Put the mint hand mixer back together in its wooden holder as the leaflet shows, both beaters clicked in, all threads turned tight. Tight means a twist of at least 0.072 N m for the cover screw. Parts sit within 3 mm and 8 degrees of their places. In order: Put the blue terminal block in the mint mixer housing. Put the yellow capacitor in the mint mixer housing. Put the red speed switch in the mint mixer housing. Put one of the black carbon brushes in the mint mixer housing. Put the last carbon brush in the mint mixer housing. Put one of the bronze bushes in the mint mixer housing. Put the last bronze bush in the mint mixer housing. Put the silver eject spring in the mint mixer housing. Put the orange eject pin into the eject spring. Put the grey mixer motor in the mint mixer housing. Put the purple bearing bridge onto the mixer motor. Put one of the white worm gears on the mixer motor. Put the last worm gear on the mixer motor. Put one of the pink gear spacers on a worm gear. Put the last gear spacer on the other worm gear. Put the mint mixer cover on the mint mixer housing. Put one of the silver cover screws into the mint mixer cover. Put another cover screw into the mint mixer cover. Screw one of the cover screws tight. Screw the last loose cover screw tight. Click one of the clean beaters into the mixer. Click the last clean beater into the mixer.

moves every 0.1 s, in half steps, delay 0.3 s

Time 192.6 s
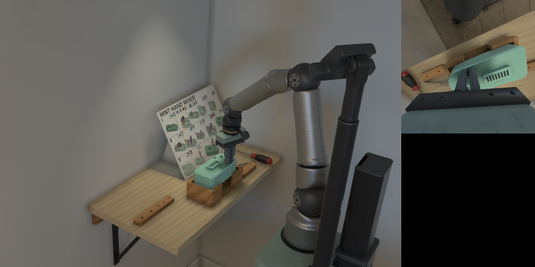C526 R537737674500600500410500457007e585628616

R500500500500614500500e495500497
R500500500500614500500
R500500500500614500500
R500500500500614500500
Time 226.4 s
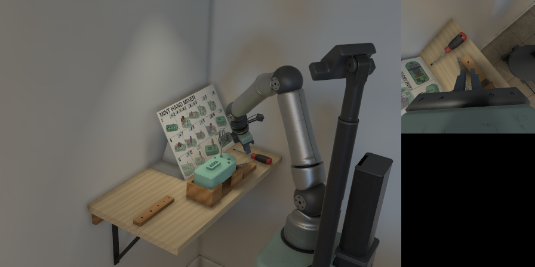C526 R558744710531590530544514411011e572636629

R498548521495490495500
R499528506
R498510502
R498502500500500500500
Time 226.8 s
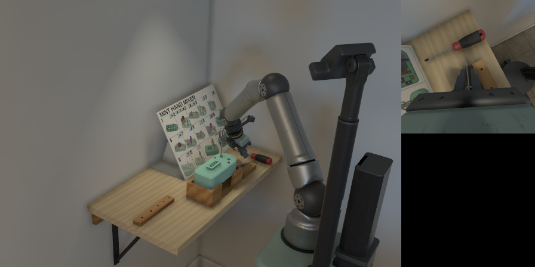C526 R557757720536590525557500418011e567647643

hold
hold
R500512500
R500528500502500502500
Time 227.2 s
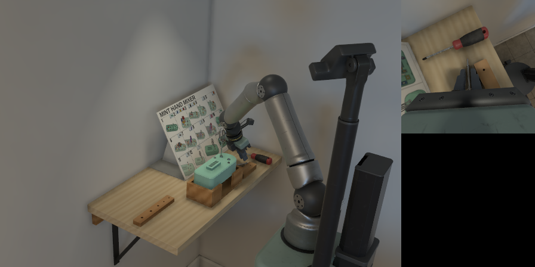C526 R557758721536590525557500418011e566647643

R500536500
R502530500
R502520500
hold
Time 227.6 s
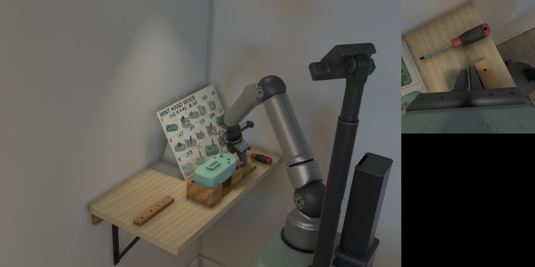C526 R557763721535590526557501418011e565649645

hold
R500500500500500500488
hold
hold
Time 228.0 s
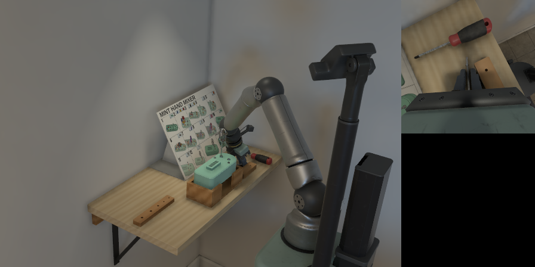C526 R557766721535590526557501418011e564650646

hold
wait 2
R500482500
R500458500
R500430500500502502500
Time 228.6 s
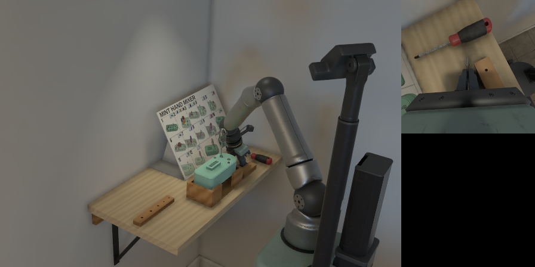C526 R557766721535590526557501418003e564650646

R497412496501502504500
R494400491504504509500
R493394487505508513500
R493392483508512519500
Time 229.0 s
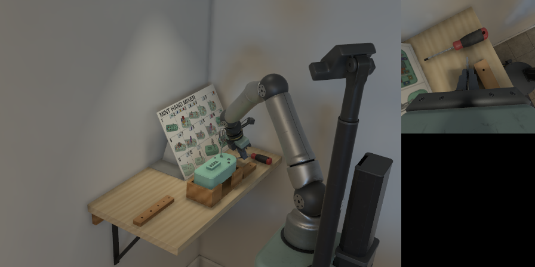C526 R557752720534590526557502418003e569644640

R488394478509516525500
R484398470510520531500
R481400465511524539500
R478402457511528549500
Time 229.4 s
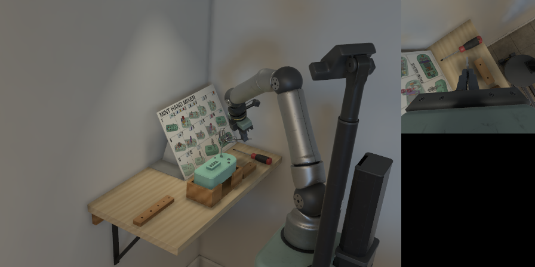C526 R555728716523593529548515414003e578633627

R474408450511532557500
R471422446508536562500
R469436445504536564500
R469454443499536567500
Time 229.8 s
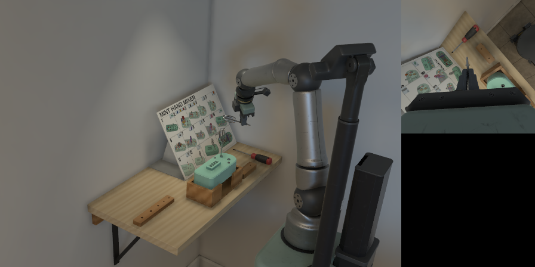C526 R549704706492593537514537408003e589625608

R471472442495534568500
R471494444492530567500
R472512448490526565500
R478532457490522555500
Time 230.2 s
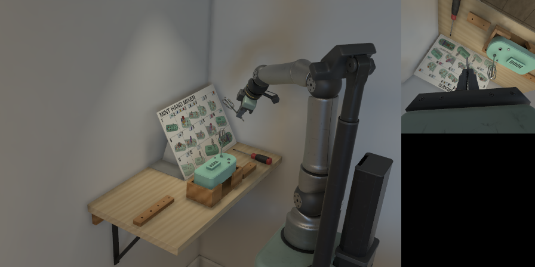C526 R543696695462582542475535410003e597622589

R483548467490516543500
R486560470491512536500
R488574478493510528500
R491588483494506520500
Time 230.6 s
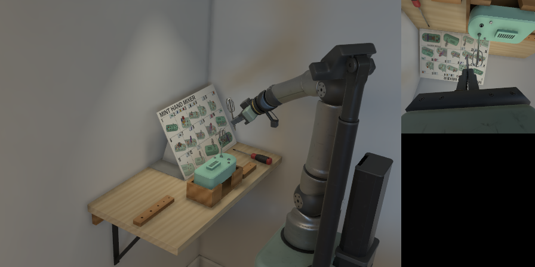C526 R538702685439565545450513414003e601622583

R497580493496504513500
R500558500
R500530500
R500510500
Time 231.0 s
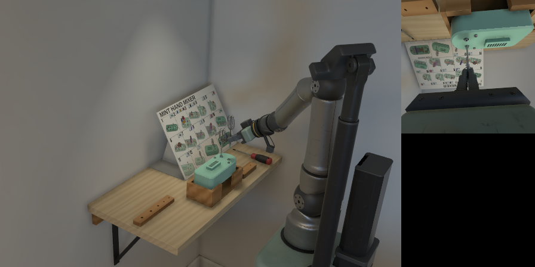C526 R537720681431556546444500417003e596622594

hold
hold
R500508500
R500516500
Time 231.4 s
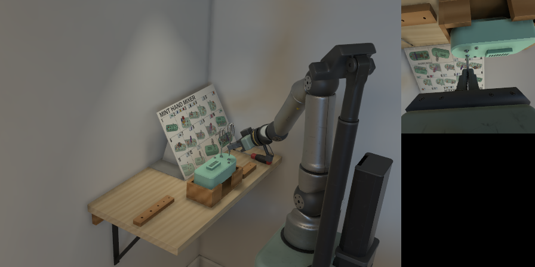C526 R537724681431556546444500417003e594622598

R500518500
R500516500
R500514500
R500514500
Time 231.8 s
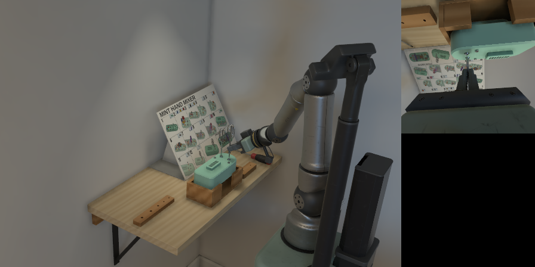C526 R537727681431556546444500417003e593623600

hold
R500504500500498500500
hold
hold
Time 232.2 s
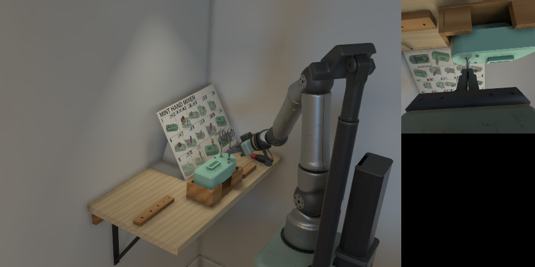C526 R537729681431556547444500417003e592623602

R502512500500500498500
R502520498499500496500
R502524498497500494500
R502522498
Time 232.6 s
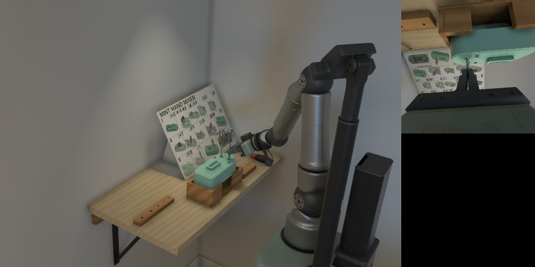C526 R537730681431555546445500417003e591623603

R504526497495500495500
R504530497
R504526497494500491500
R504530497
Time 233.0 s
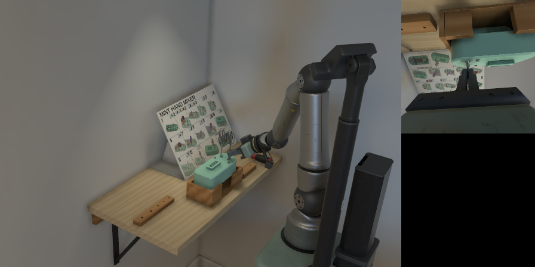C526 R537732681431556546445500416003e590624606

R503532495
hold
hold
R502530498492502489500
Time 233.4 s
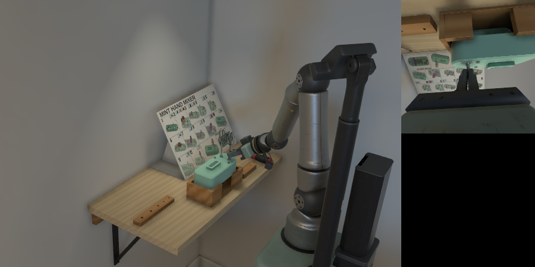C526 R537733681431556546445501416004e589624606

hold
hold
R502522498495500495500
R500514500497500496500
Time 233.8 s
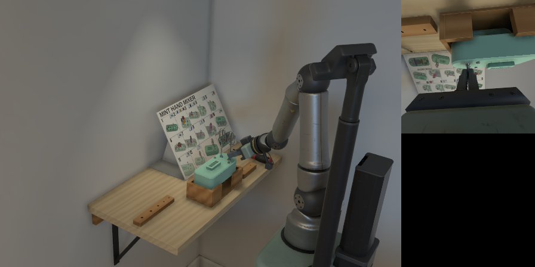C526 R537733681431556546445501417003e590624606

R498508500500500498500
R496502501500500500500
R498496500
R498492500
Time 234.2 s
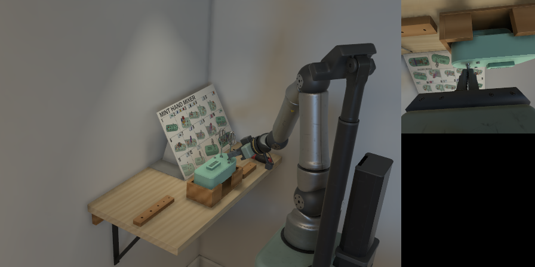C526 R537733681431556546445501417003e590624606

R498492500
hold
hold
hold
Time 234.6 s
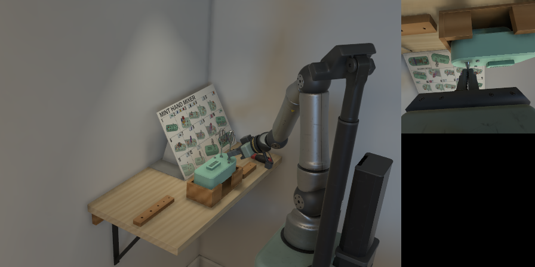C526 R537731681431556546445500417003e590624605

R500504500
R500508500
R500508500
R500506500500500502511
hold
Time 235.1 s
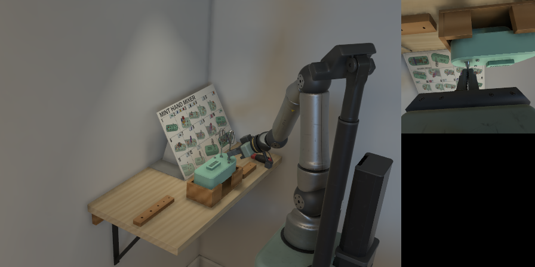C526 R537732681431556546445500417003e590624605

hold
hold
R502498500
R511488494500492500500
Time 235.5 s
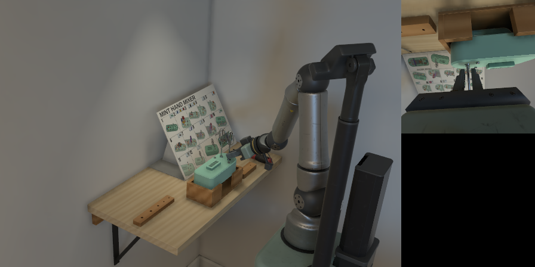C526 R537733681431555546445500417014e589624606

R522474488500484500503
R536458485500482500500
R541444482500480500527
R546430483500480500500
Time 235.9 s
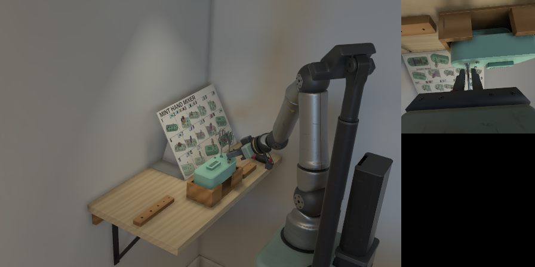C526 R538731680429555543448500414014e592623604

R546420487500484500535
R539414491500488498500
R529418492500490498536
R517436495500494500500
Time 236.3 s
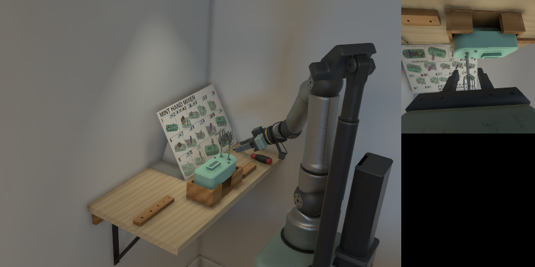C526 R548717676423555533461500408059e600622590

R510456498500496500500
R504476499
hold
R498500500
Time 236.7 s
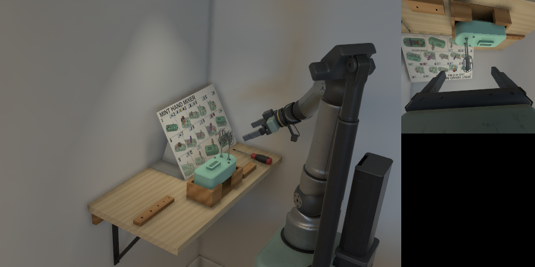C526 R553701675422556528466500406110e604622580

hold
hold
hold
hold
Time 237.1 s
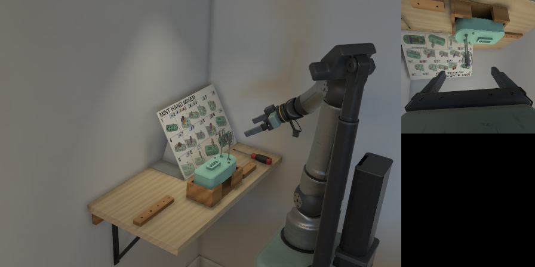C526 R554699675422556528467500406110e604622580

hold
hold
hold
hold
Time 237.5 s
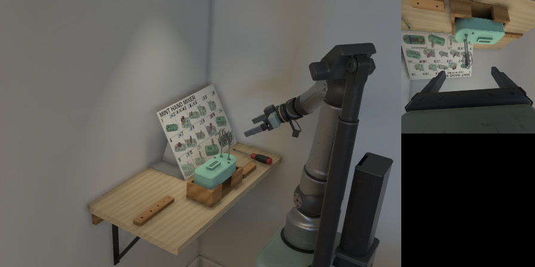C526 R554699675422556528467500406110e604622580

hold
hold
hold
hold
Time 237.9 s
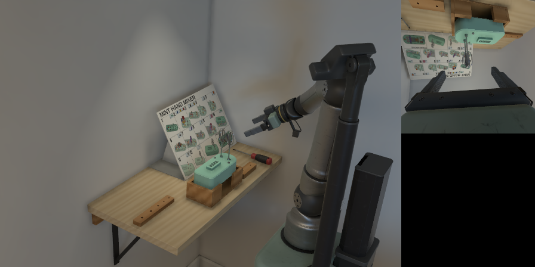C526 R554699675422556528467500406110e604622580

done
